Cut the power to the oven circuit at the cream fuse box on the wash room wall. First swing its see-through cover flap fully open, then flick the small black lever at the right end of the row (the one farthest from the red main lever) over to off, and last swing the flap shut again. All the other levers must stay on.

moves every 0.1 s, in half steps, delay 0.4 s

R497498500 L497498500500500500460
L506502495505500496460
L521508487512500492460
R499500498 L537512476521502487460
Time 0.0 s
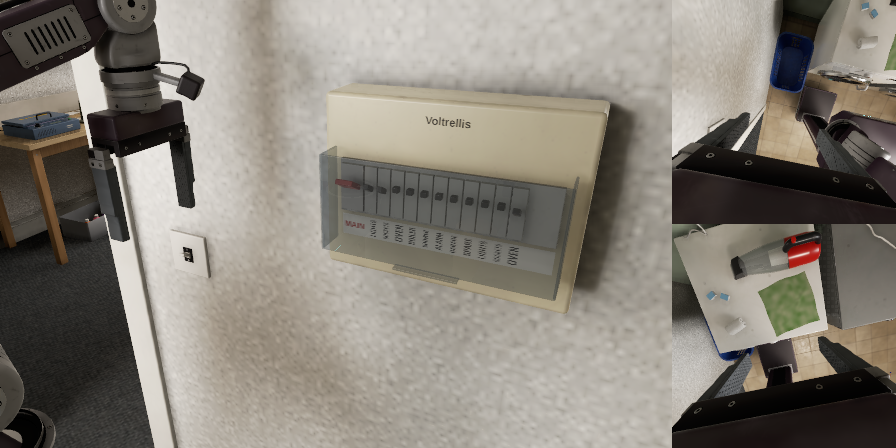C525 R444611232500600500454500411110e388545261 L438571410500600500454500411110e397530370

L551516467528502484460
L560518462531502481460
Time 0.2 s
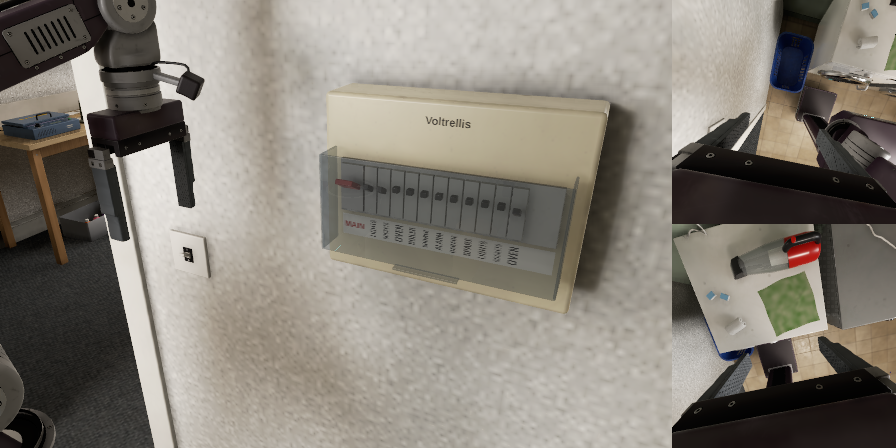C525 R444611233500600500454500411110e388545261 L438572410501600501454502411100e396530369

L562518462533504480469
L564518464533504477500
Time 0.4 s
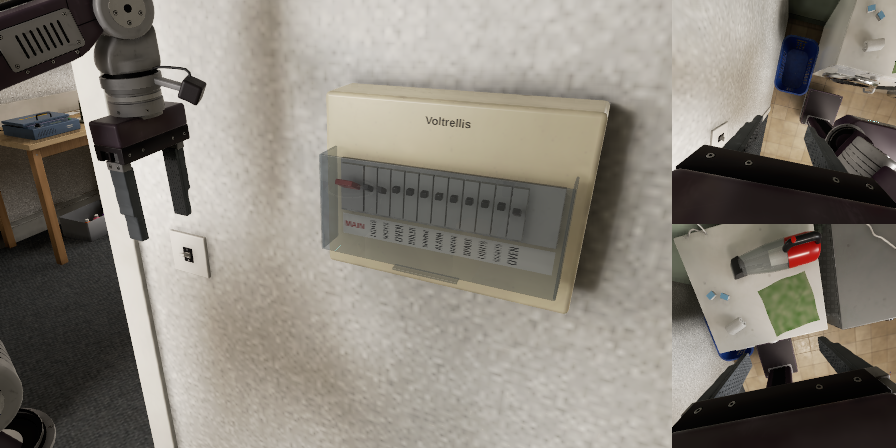C525 R444611233500600500454500411110e388545261 L442573408505600509454510412060e393530366

L565518462533504477500
L565518462533504477500
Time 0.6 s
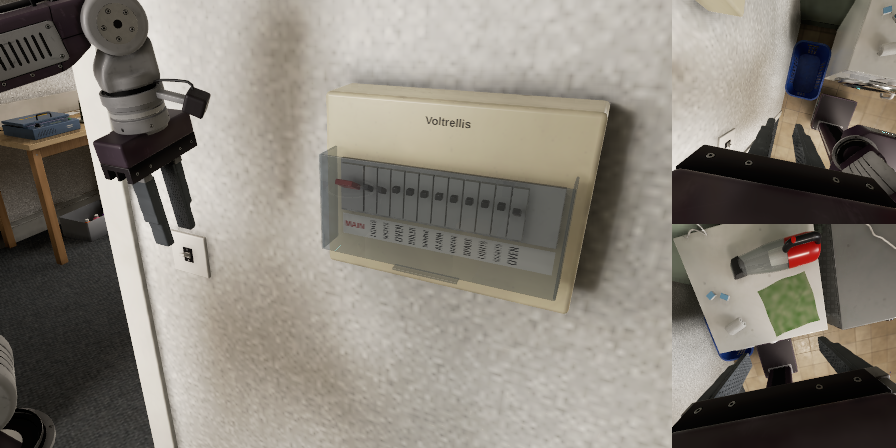C525 R444611232500600500454500411110e388545261 L449575404511597520455523414020e388530363

L567518461533504477500
L565516459533504477500
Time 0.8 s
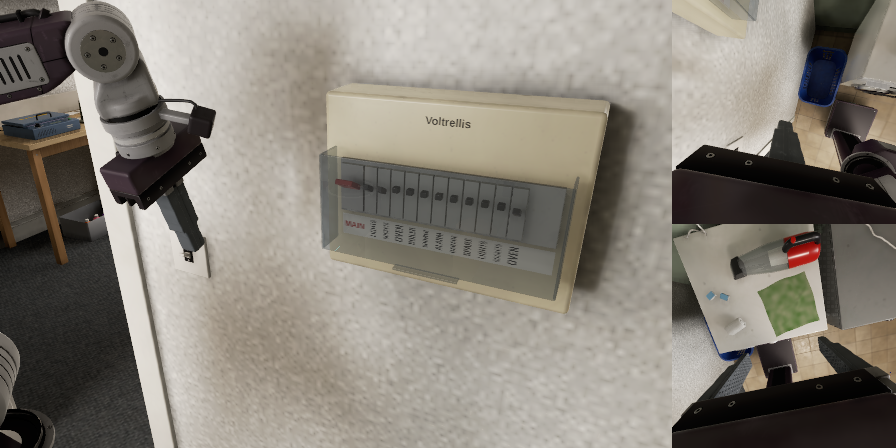C525 R444611232500600500454500411110e388545261 L456578400518593532456537418000e384530363

L565516459533504477500
L565516459534504478500
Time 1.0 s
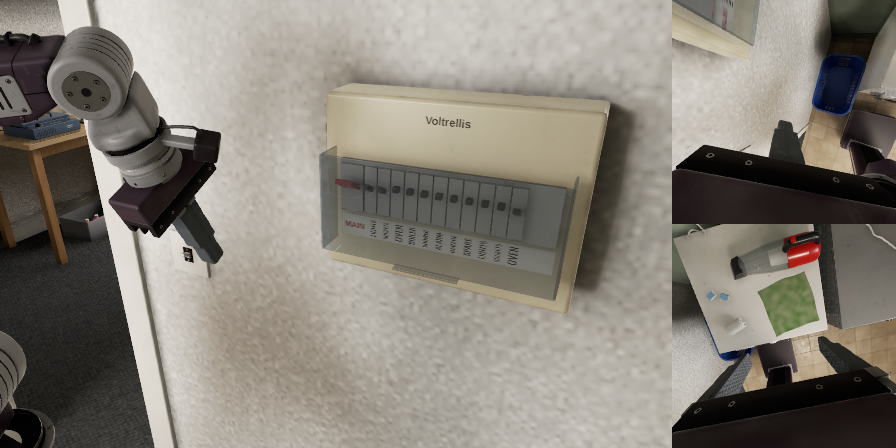C525 R444611232500600500454500411110e388545261 L463580396526586543458550424000e382531365

L565516459534504478500
L566514457533504477500
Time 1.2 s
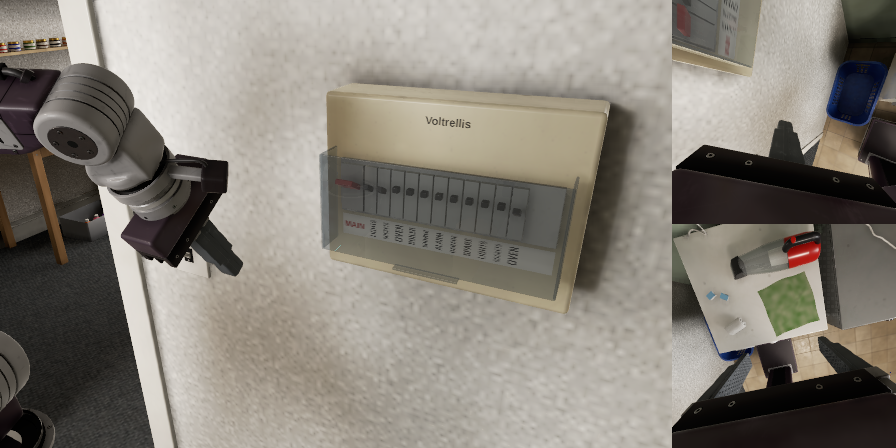C525 R444611232500600500454500411110e388545261 L470582392533578553462563432000e385530366

L564514458533504477500
L564514458534504478500
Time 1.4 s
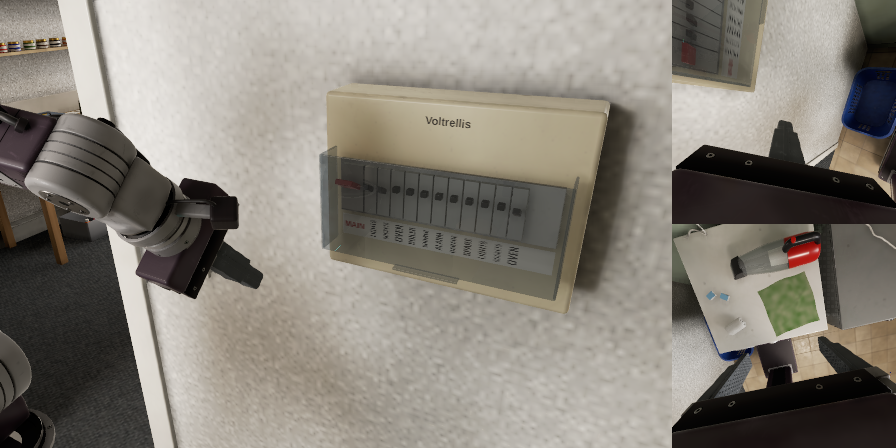C525 R444611232500600500454500411110e388545261 L477583387539568562466573441000e390530365

L563512459534504478500
L563512456534504478500
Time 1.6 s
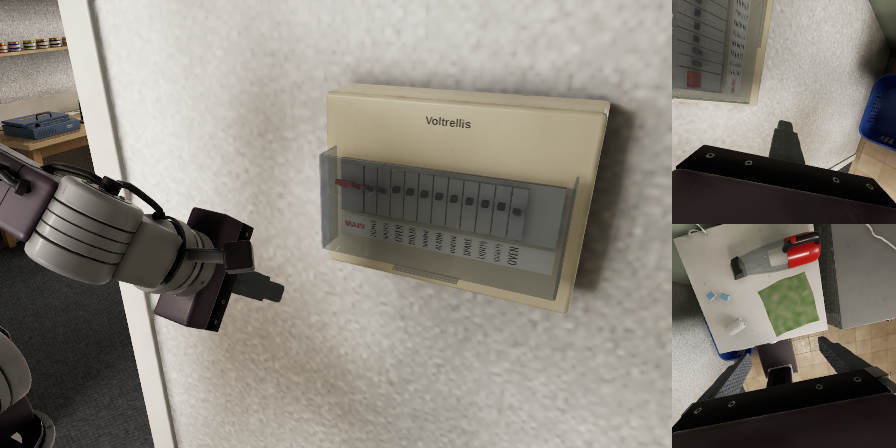C525 R444611232500600500454500411110e388545261 L484585383544556570472583451000e398530362

L560512456534504478500
L560512456534506478500
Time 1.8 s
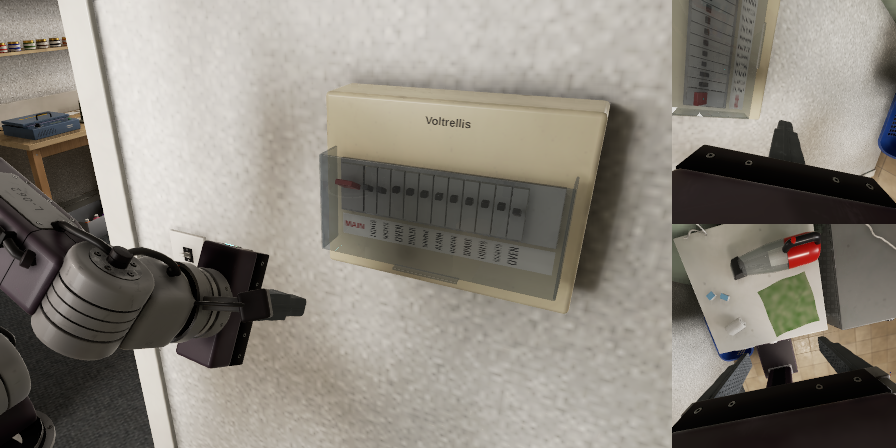C525 R444611232500600500454500411110e388545261 L491587378549544576478590462000e407532356

L560512456534506478500
L551510464530504482500
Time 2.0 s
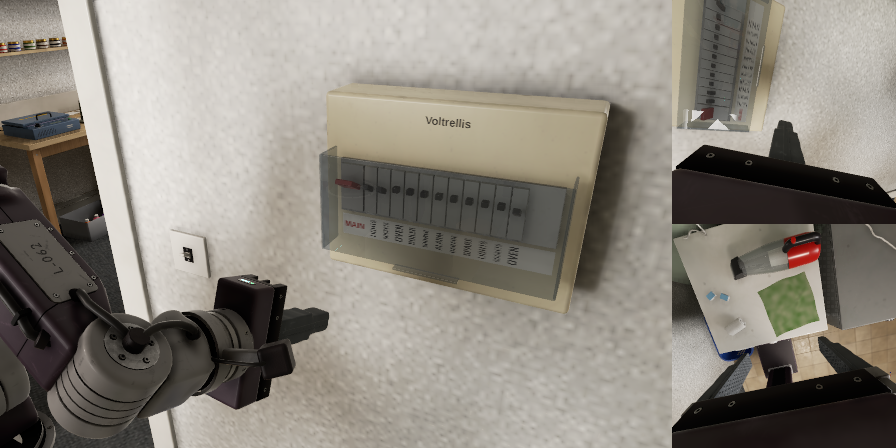C525 R444611232500600500454500411110e388545261 L498588373552530580485595474000e415536349

L539508472524502485500
L523504483515502490500
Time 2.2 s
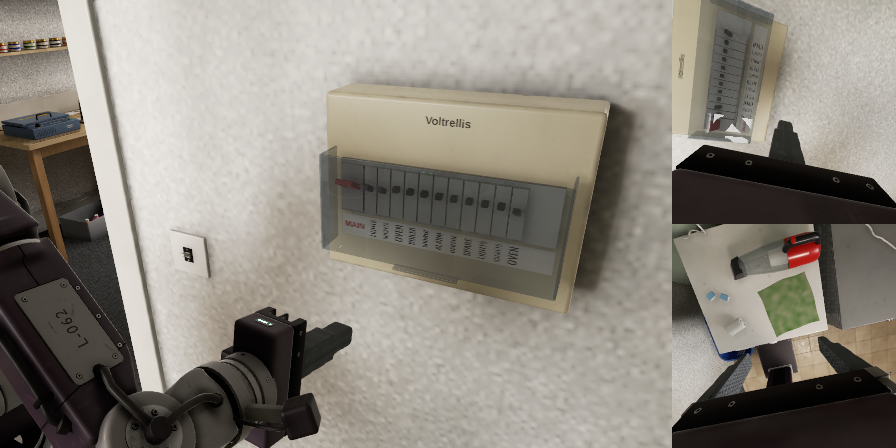C525 R444611232500600500454500411110e388545261 L504590368555516582492599486000e424542342

hold
hold
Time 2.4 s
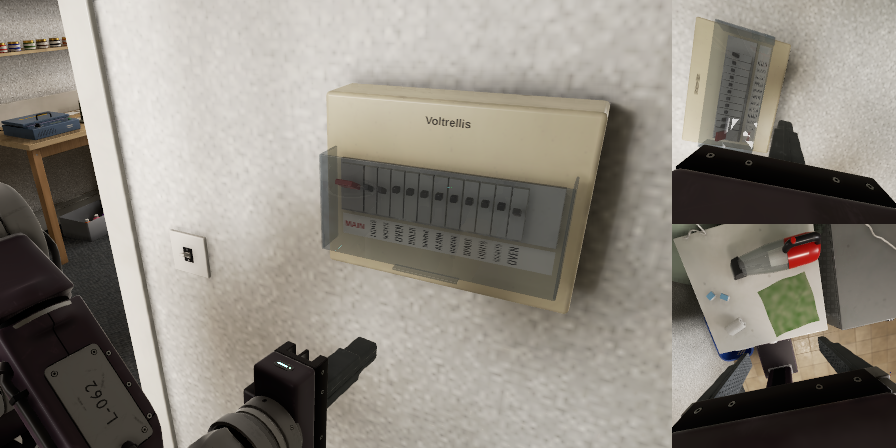C525 R445611232500600500454500411110e388545261 L510591364557503582499600497000e431549337

hold
hold
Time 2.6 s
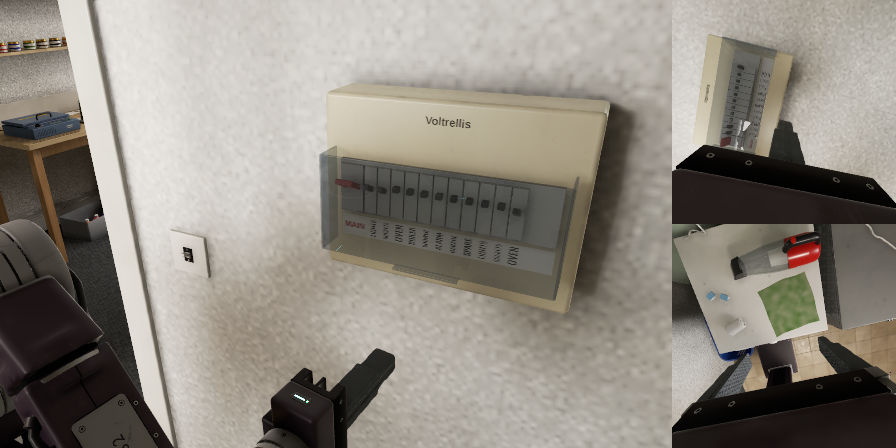C525 R445611232500600500454500411110e387545262 L513592362557496582503600503000e434553334

hold
L498498501
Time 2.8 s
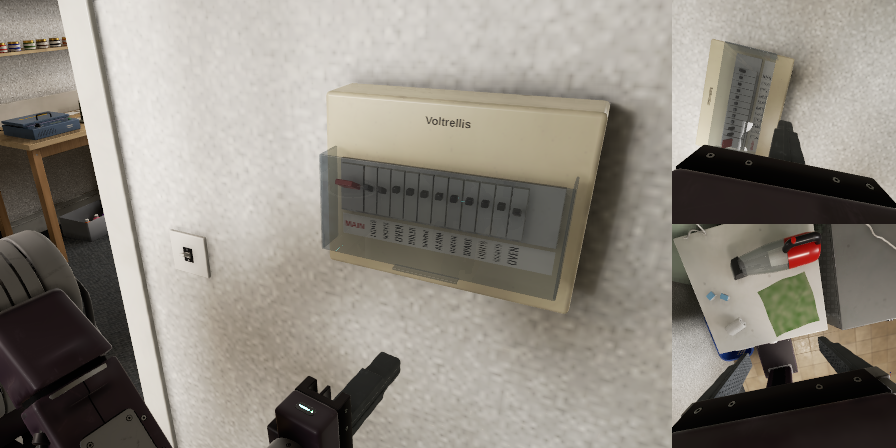C525 R444611232500600500454500411110e387545262 L513592361557495582503600504000e435553334

hold
hold
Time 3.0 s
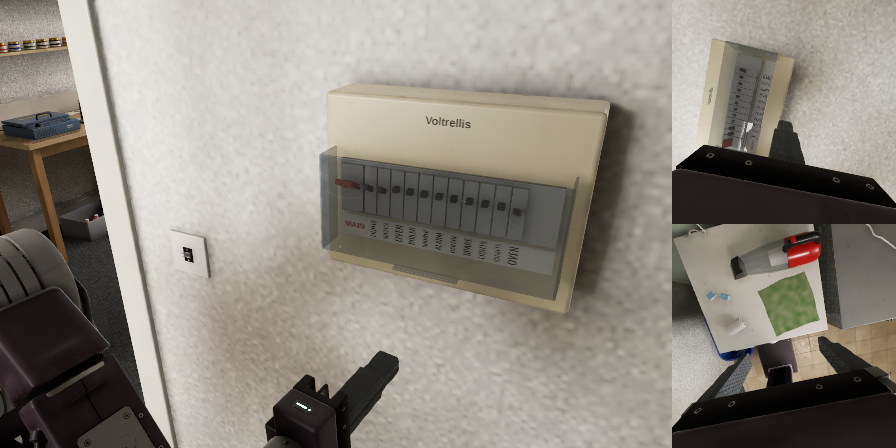C525 R444611232500600500454500411110e388545261 L513592362557495582503600504000e435553334

L497498505502500499500
L507494523507500496500
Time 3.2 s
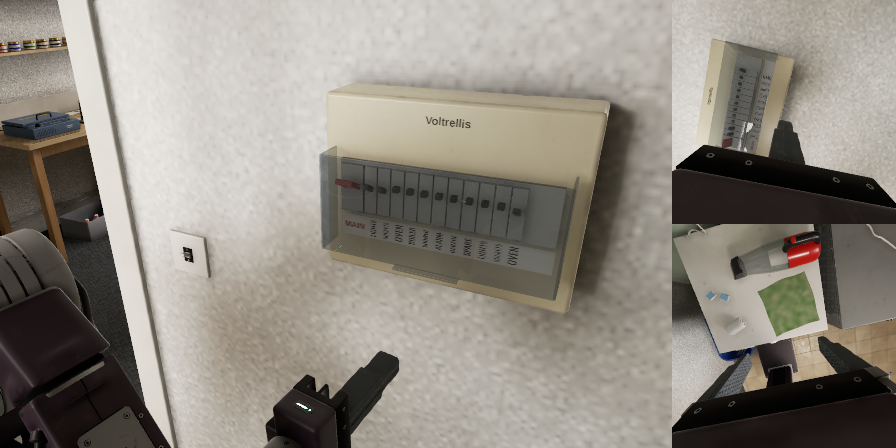C525 R444611232500600500454500411110e388545261 L513592362557495582503600504000e435553334

L520490541513500491500
L532484565521500485500
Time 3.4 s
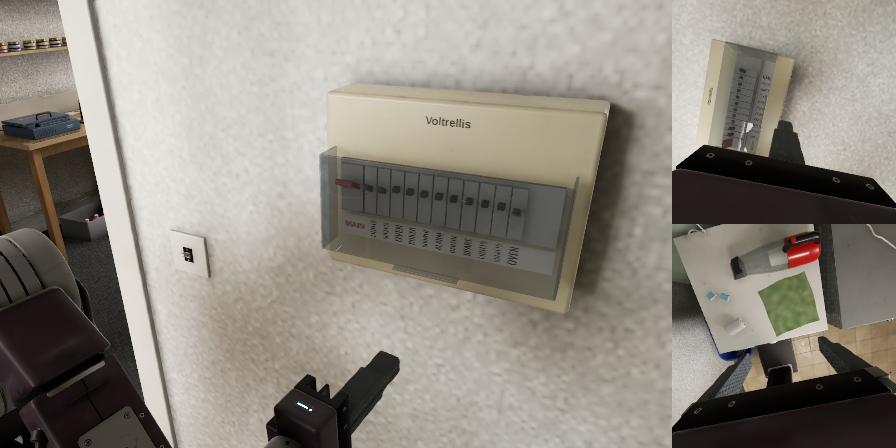C525 R444611232500600500454500411110e388545261 L513592362557495582503600504000e434553334

L538482578526502481500
L538482581527502482500
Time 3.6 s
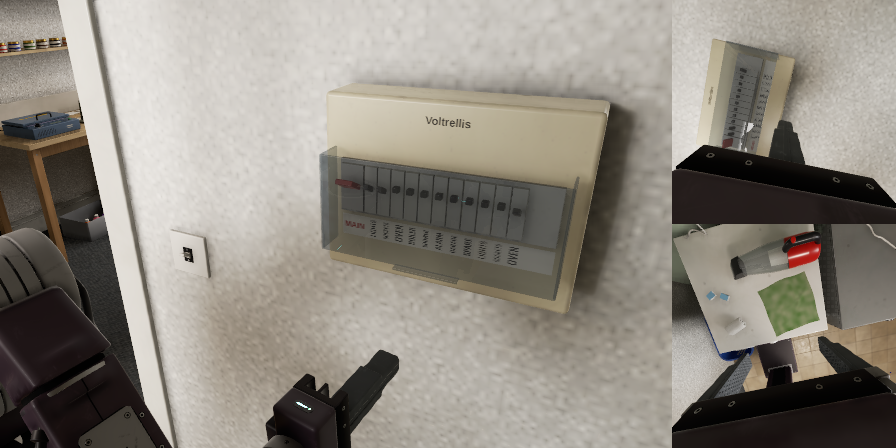C525 R444611232500600500454500411110e388545261 L514591363557492582504600506000e435554335

L534480573527502482500
L525476560519500486500
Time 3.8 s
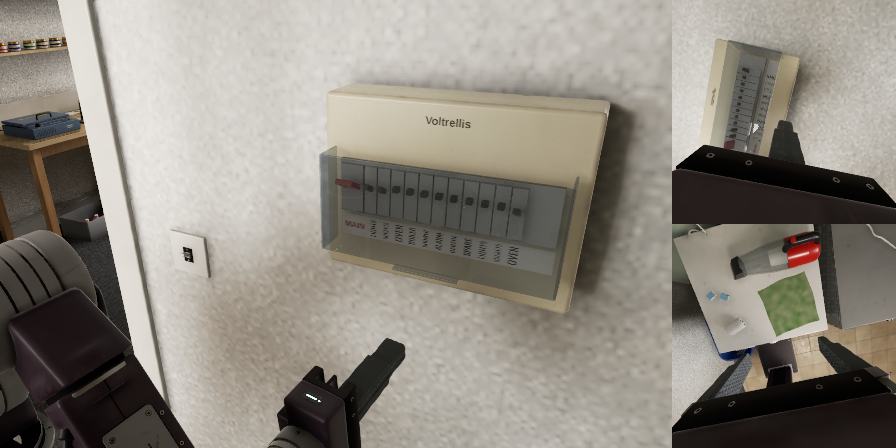C525 R444611232500600500454500411110e388545261 L517590370557484581509599513000e439556337

L519474547511500491500
L517472538506502495500
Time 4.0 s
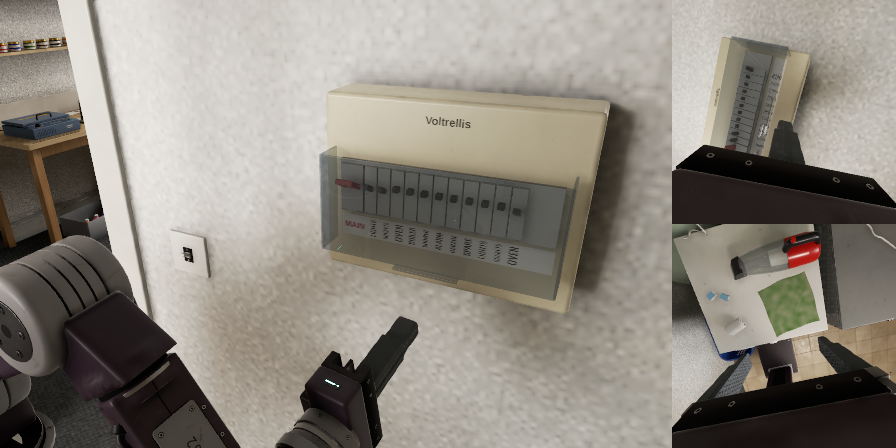C525 R445611232500600500454500411110e388545261 L522588378555472578516596523000e445559342

L513472531504502499500
L501472510
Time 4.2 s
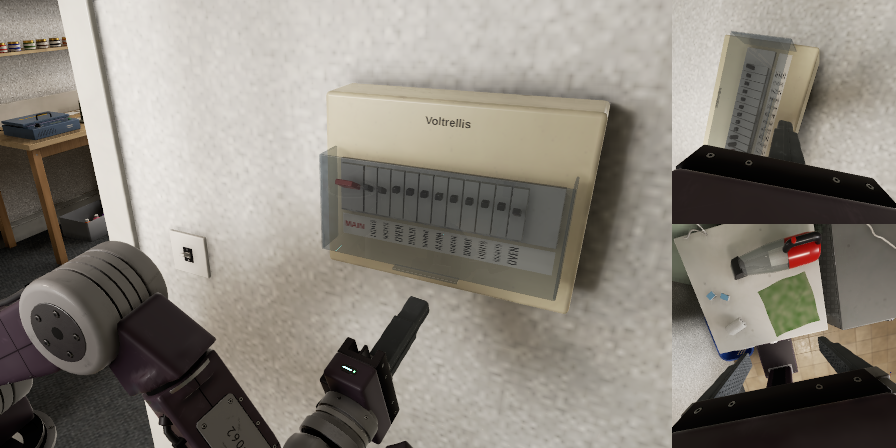C525 R445611233500600500454500411110e387545261 L525586385554463576521593530000e449563346

L490472488502500499500
L480472467
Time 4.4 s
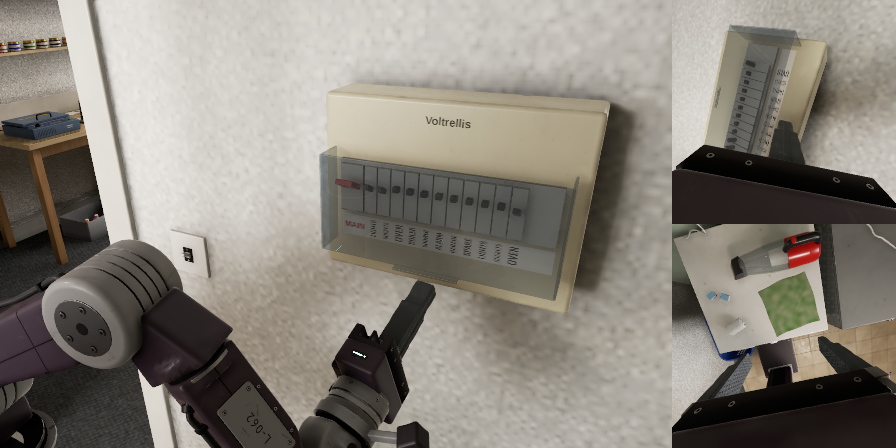C525 R445611232500600500454500411110e387545261 L528583389553460575523592532000e450563349

L475468456
L471456448
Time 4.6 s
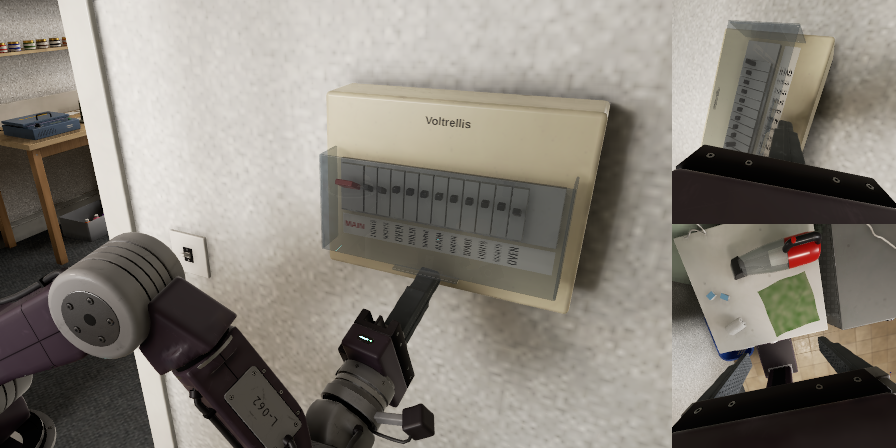C525 R444611232500600500454500411110e388545261 L528580391553460575523592533000e449561351

L469444445499500498500
L470436450494500502500
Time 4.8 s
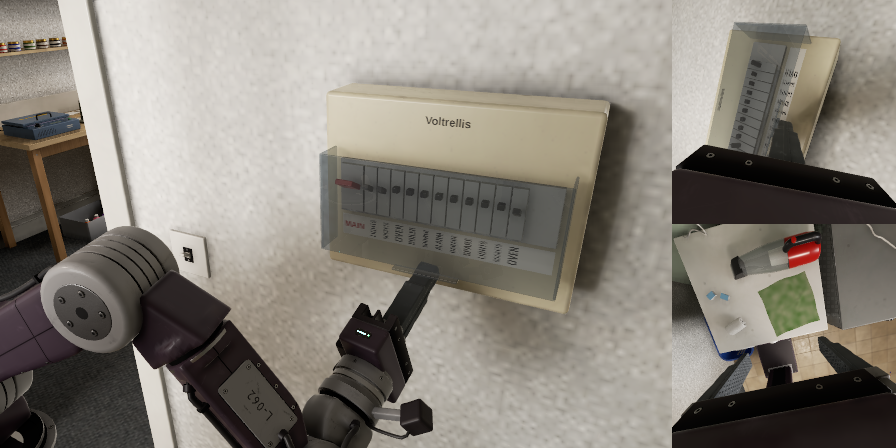C525 R445611233500600500454500411110e388545261 L527578388553460574523591533000e448560349

L473432457490500506500
L477426464488500508500
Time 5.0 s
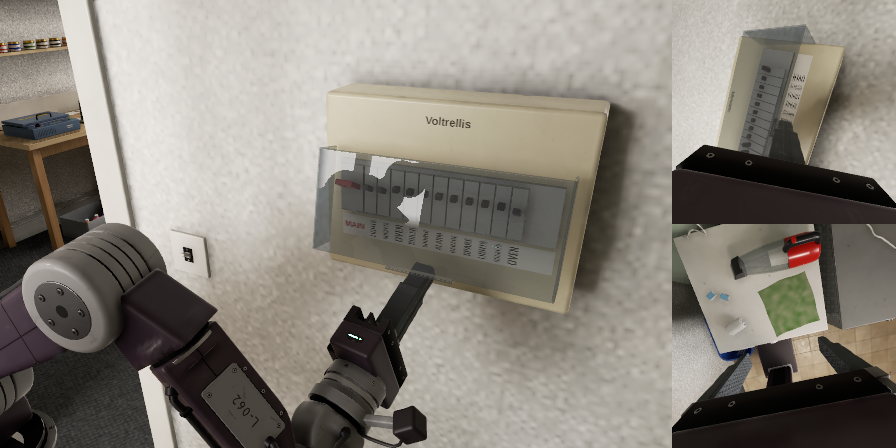C525 R445611232500600500454500411110e388545261 L524575382553460574523591533000e445557346

L482422473487500509500
L487418482487500509500
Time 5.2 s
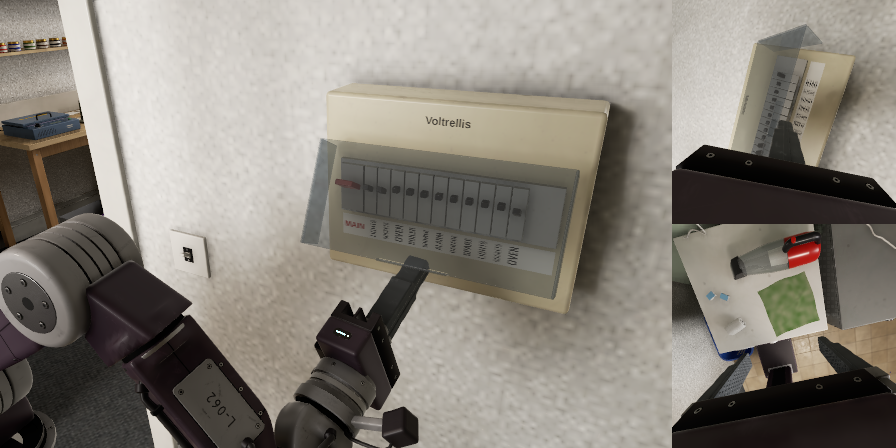C525 R445611232500600500454500411110e388545261 L521568377554461575522592531000e440553344

L492416491487500509500
L497418503487500509500
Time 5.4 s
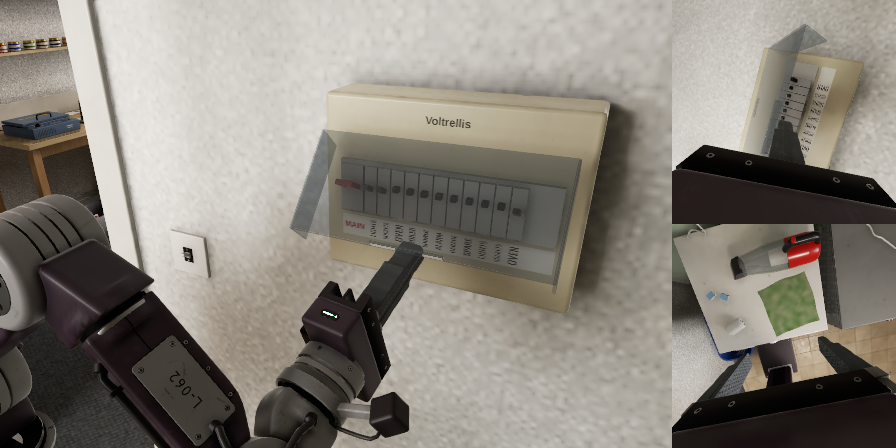C525 R444611232500600500454500411110e388545261 L519561373555467577519594527000e434548344

L502422511488500508500
L504434517
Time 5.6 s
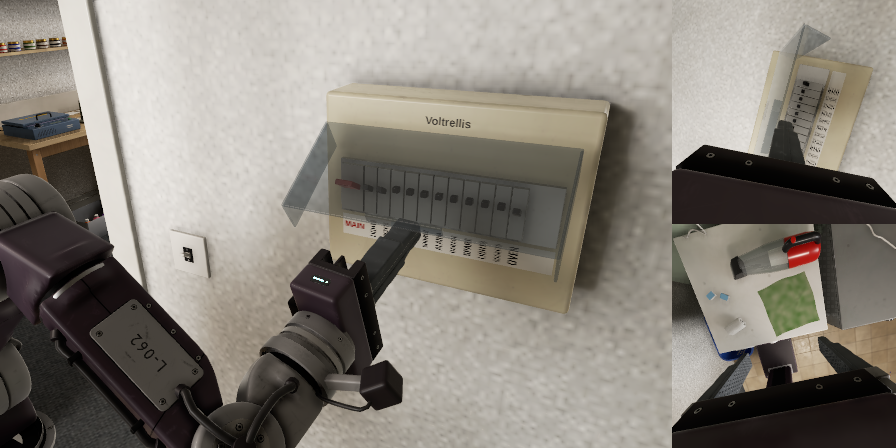C525 R444611232500600500454500411110e388545261 L518552370556473578516596522000e429544345

L504450517
L501470510
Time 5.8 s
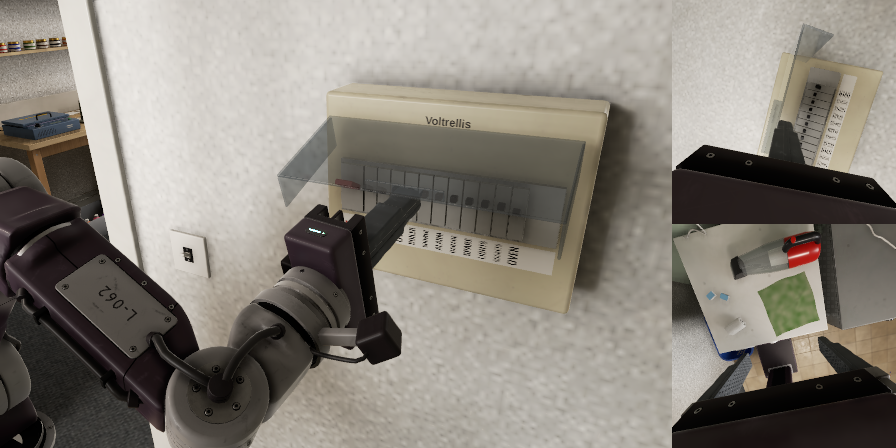C525 R444611232500600500454500411110e388545261 L518544370557479580512598517000e425541346

L498488504502500499500
hold
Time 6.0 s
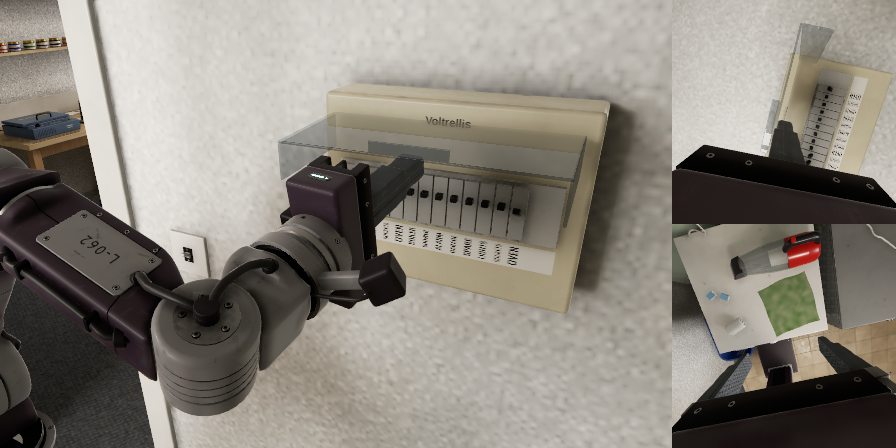C525 R444611232500600500454500411110e388545261 L519536372557483580510599514000e424540347

hold
L518506503
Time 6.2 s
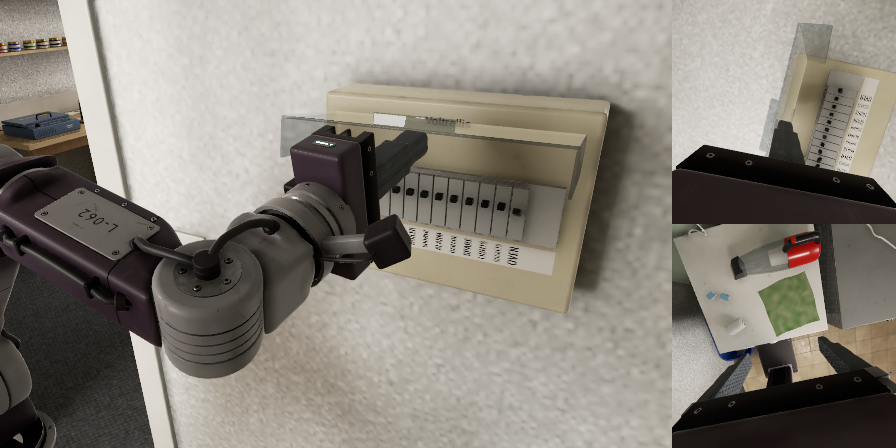C525 R444611232500600500454500411110e388545261 L519534373557483580510599514000e424540348

L542520503502502499500
L573536505
L589550505500504500500
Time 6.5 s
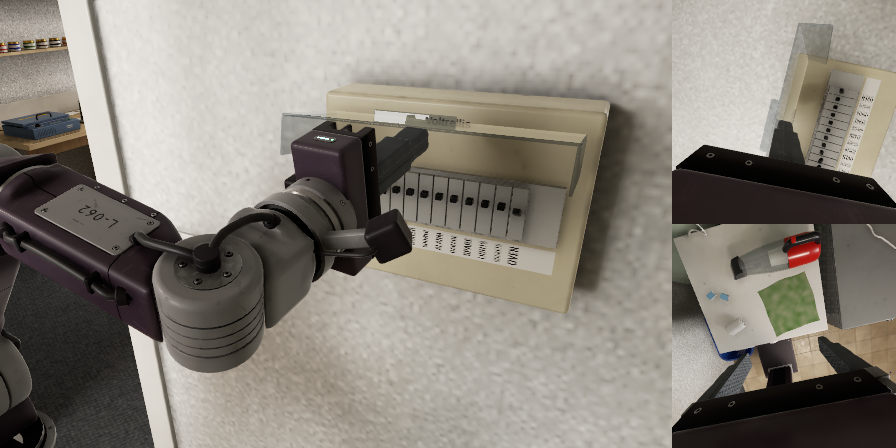C525 R445611232500600500454500411110e388545261 L519534373557483580510599514000e424540348

L590554507500506500500
L580548507
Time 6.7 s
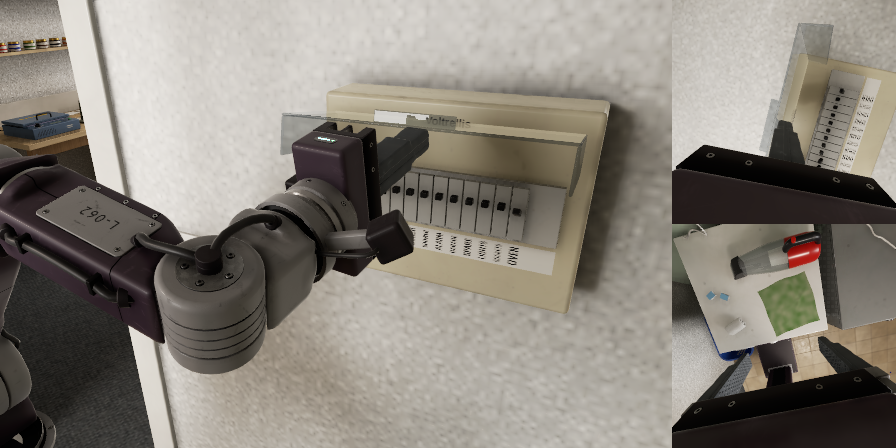C525 R444611232500600500454500411110e388545261 L521534373557483580510598514000e427542347

L559536513
L542526522
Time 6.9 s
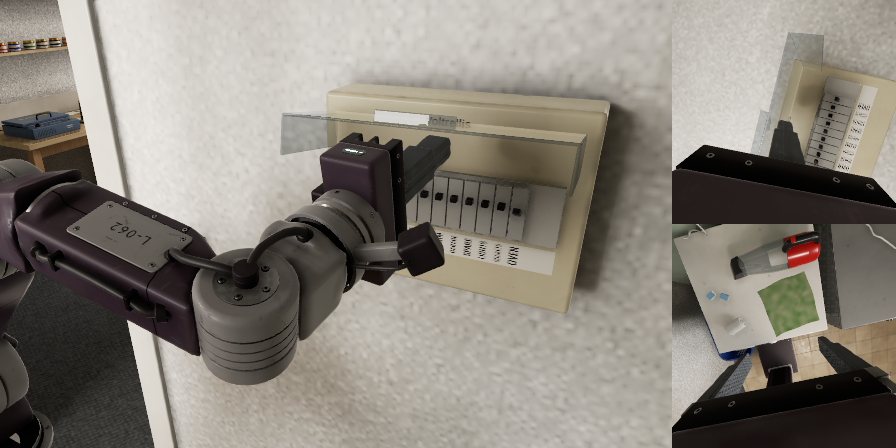C525 R444611232500600500454500411110e388545261 L530538374557483580510598514000e435548345

L530518529
L523516533
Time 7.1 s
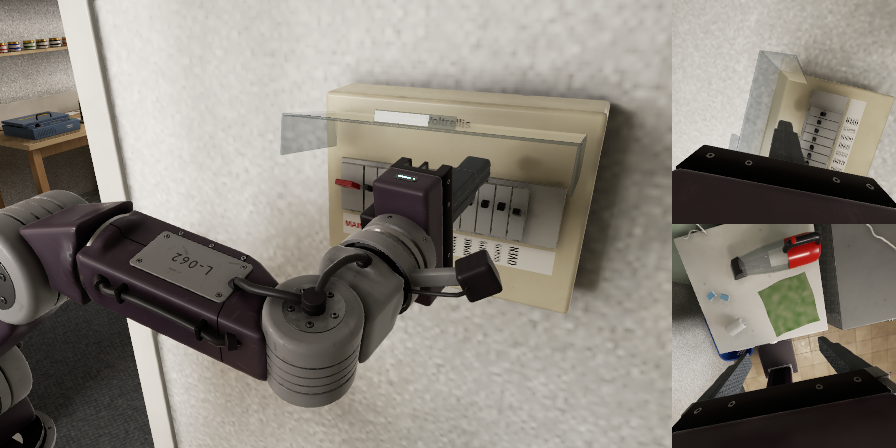C525 R445611232500600500454500411110e388545261 L540544375559483579511599514000e442555345

L514520522
L505526506
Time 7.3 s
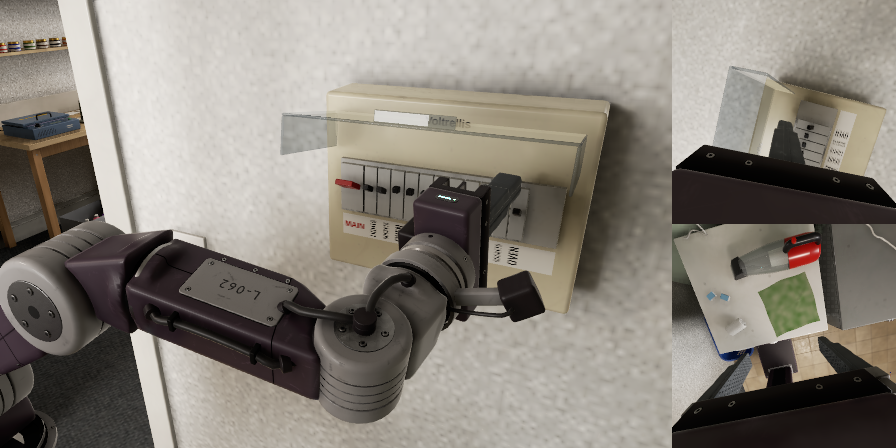C525 R445611232500600500454500411110e387545262 L546547376559483579511598514000e446560345

L497526497
L492524494500502500500
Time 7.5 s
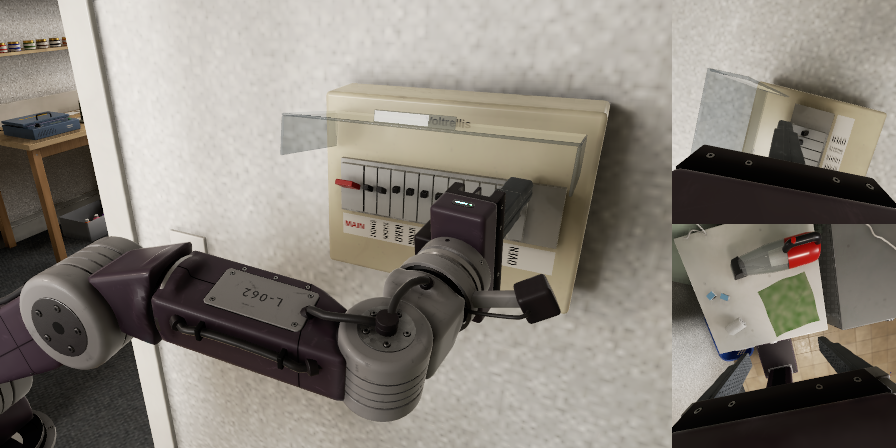C525 R444611232500600500454500411110e387545262 L549549379559483579511598514000e448562346

L493522495
L493512492
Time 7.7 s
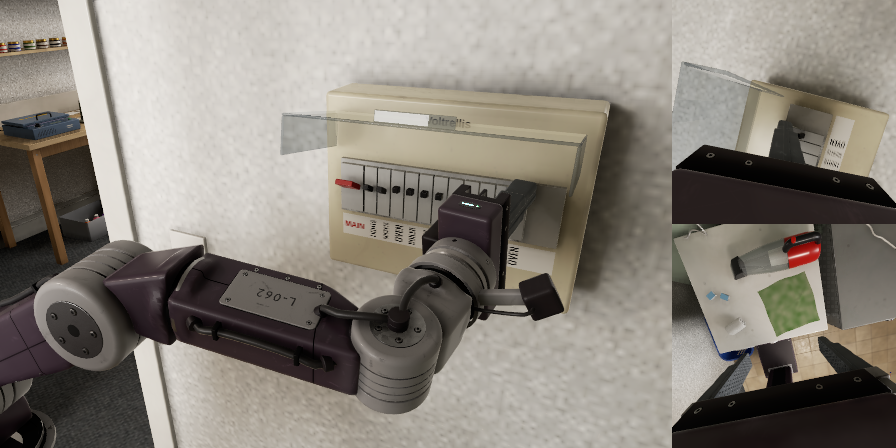C525 R444611233500600500454500411110e387545261 L551552381559483579511598514000e449563347

L488504484
L481496474
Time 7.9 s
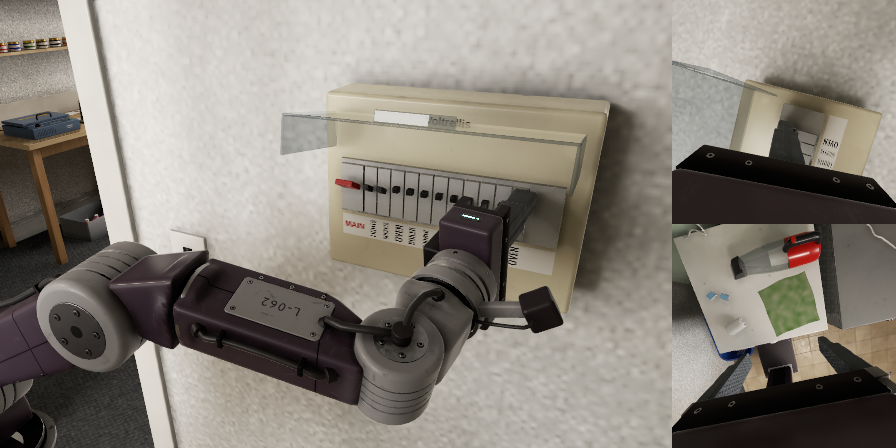C525 R444611232500600500454500411110e388545261 L550554381559482578511598514000e449562347

L477488470
L475484471
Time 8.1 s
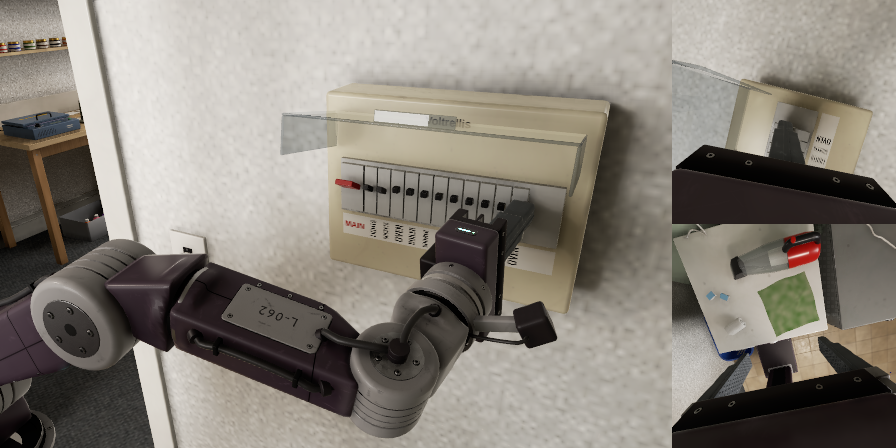C525 R444611232500600500454500411110e388545261 L550556380560482578511598514000e448562346

L483488483
hold
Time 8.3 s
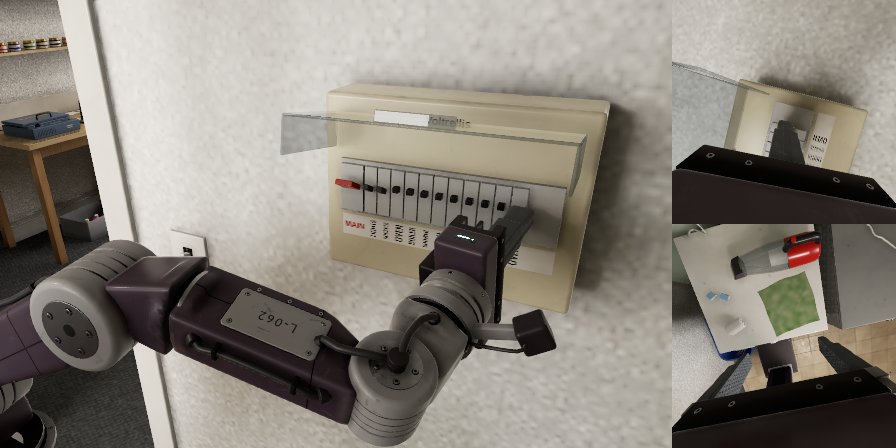C525 R445611233500600500454500411110e388545261 L549557378560483578511598514000e447561345

hold
L498498504
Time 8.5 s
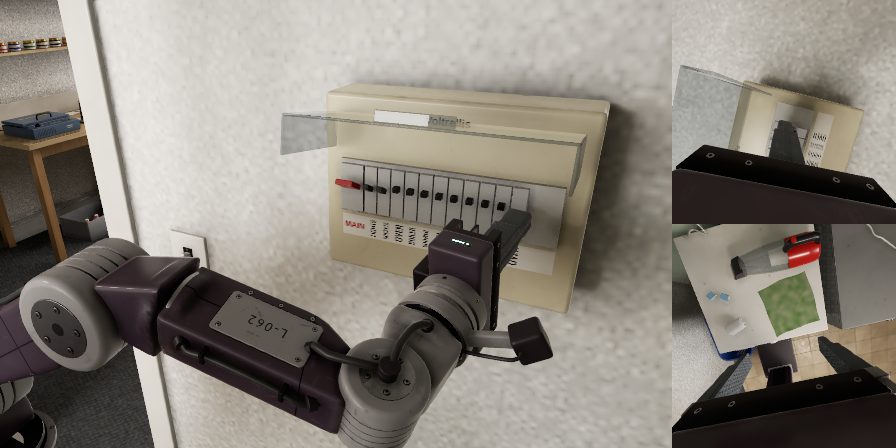C525 R445611232500600500454500411110e388545261 L547556374560482578511598514000e446560344

hold
hold
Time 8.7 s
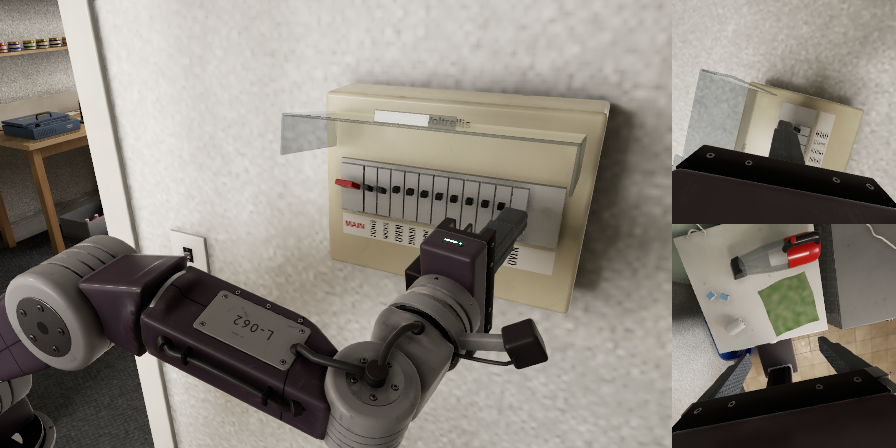C525 R444611232500600500454500411110e388545261 L546555373560483578511598514000e446560343

L494496500
L493496498
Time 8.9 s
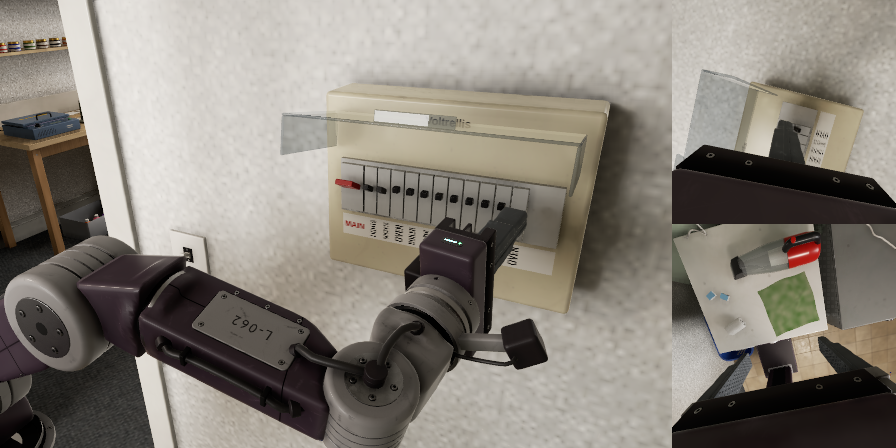C525 R444611232500600500454500411110e388545261 L546555373560483578511598514000e446560343

hold
hold
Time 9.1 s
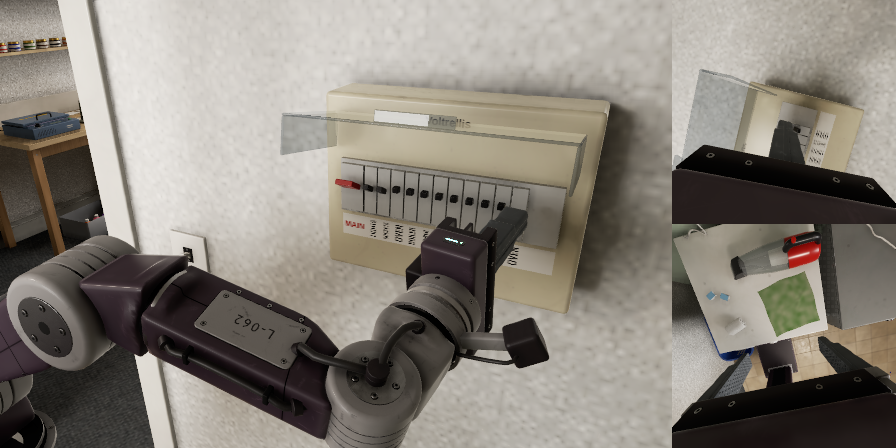C525 R445611232500600500454500411110e388545261 L546555373560483578511598514000e446560343

hold
L484486487498502501500
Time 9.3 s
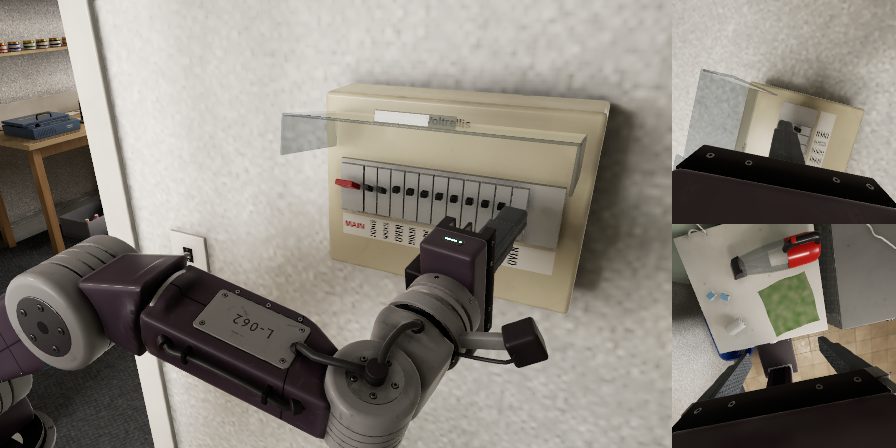C525 R444611232500600500454500411110e388545261 L545555373560483578511598514000e445559343

L470470471495504504500
L455454454492506507500
L445444442491508508500
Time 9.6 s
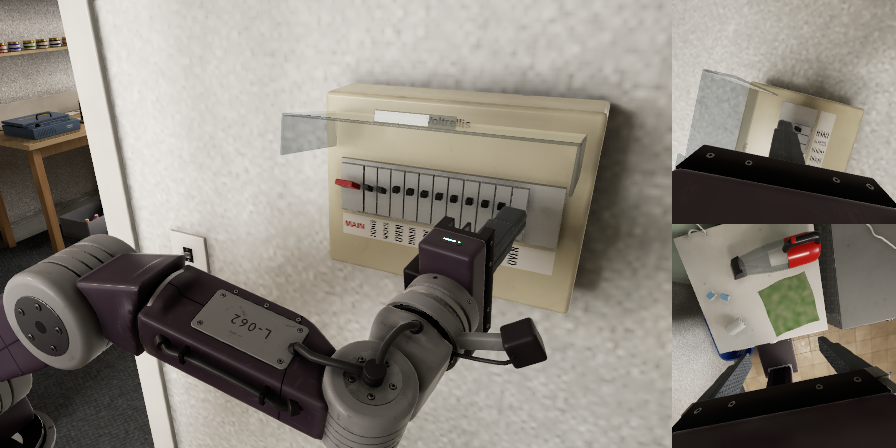C525 R444611232500600500454500411110e388545261 L545555373560483578511598514000e445559343

L443436441491508508500
L453432448491508508500
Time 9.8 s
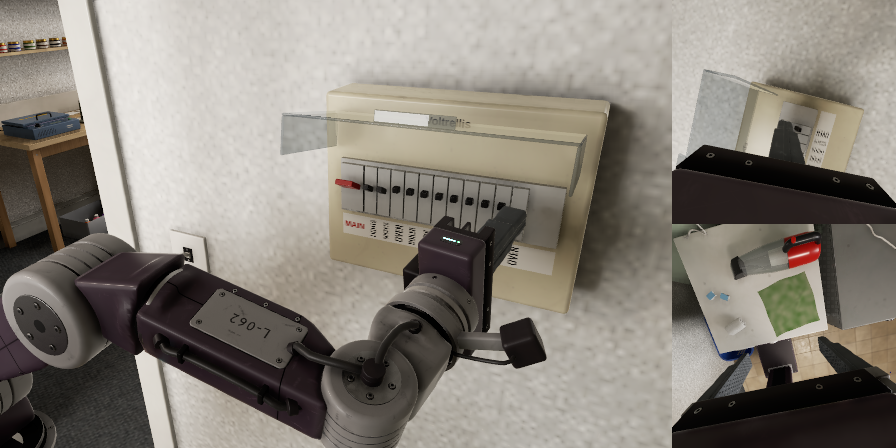C525 R445611232500600500454500411110e388545261 L544553371561484578510599513000e442556343

L468430466493506504500
L483428483496502501500
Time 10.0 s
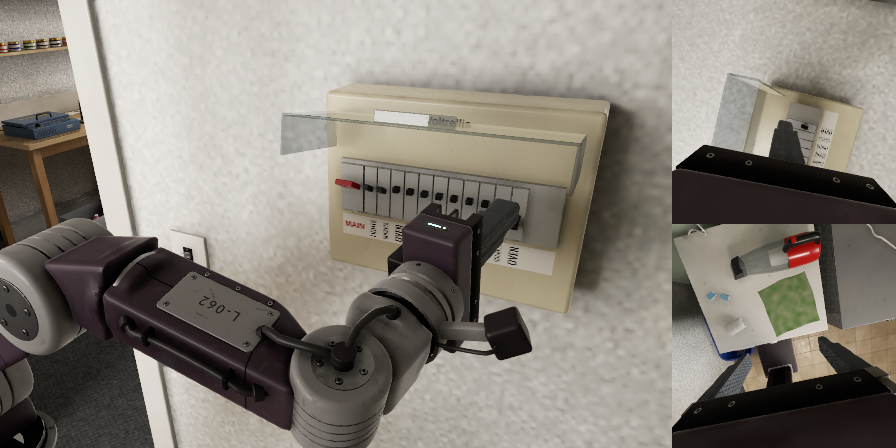C525 R445611232500600500454500411110e387545262 L539548366563488576508599510000e437551341

L496428501
L506432516
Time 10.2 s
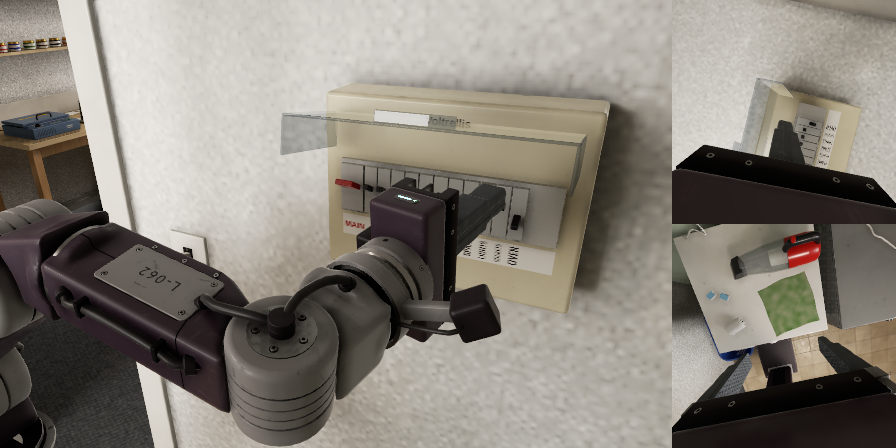C525 R444611232500600500454500411110e388545261 L533541359566492575505600506000e432548340

L514456535
L521484548
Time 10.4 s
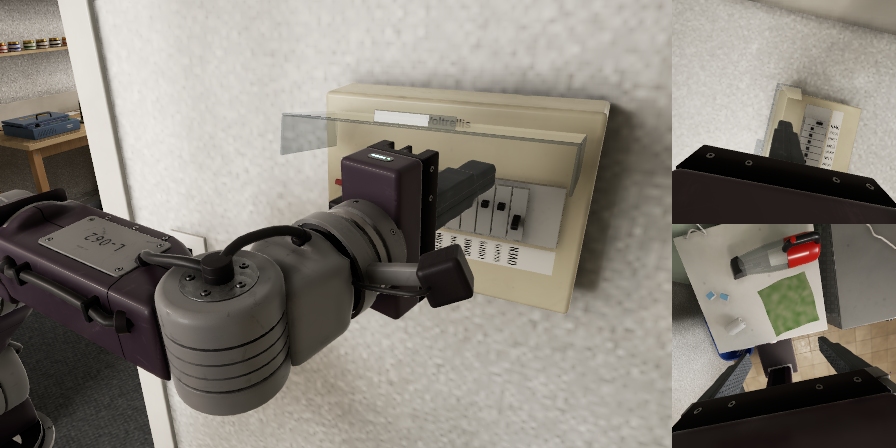C525 R444611232500600500454500411110e388545261 L530533356568495574504600504000e432548339

L518514540
L507540520
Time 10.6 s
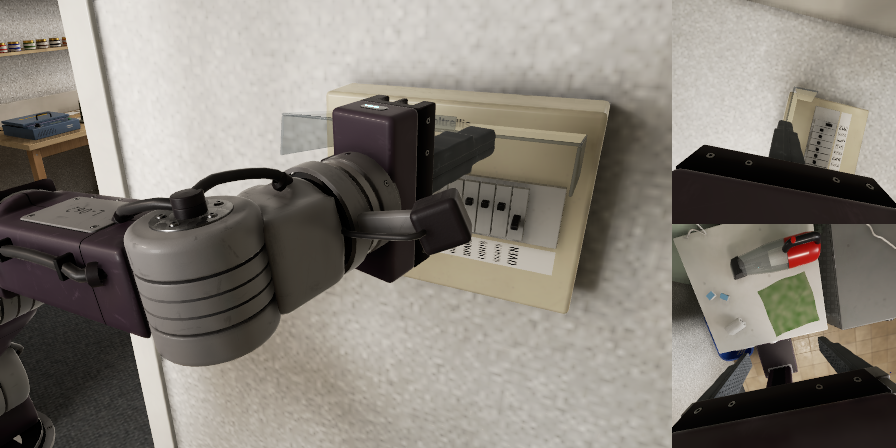C525 R444611232500600500454500411110e388545261 L530526356567496574503600503000e434551338

L496556501
L488566489
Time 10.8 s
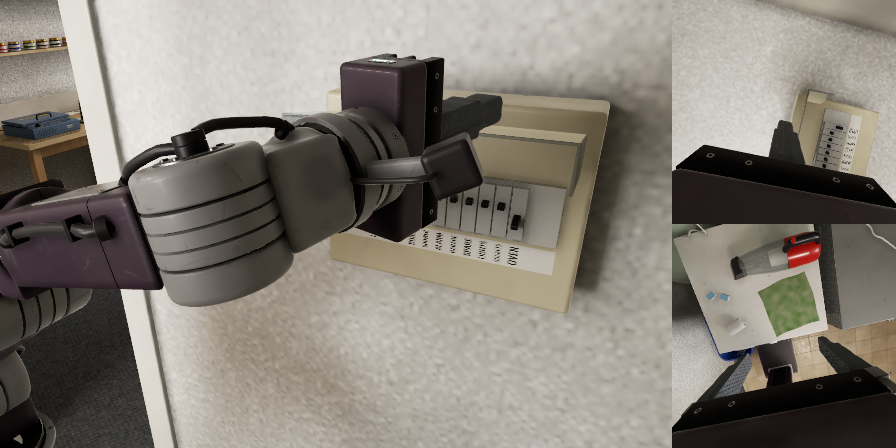C525 R445611232500600500454500411110e388545261 L533523360567496574503600503000e436552340

L488578486
L492588491
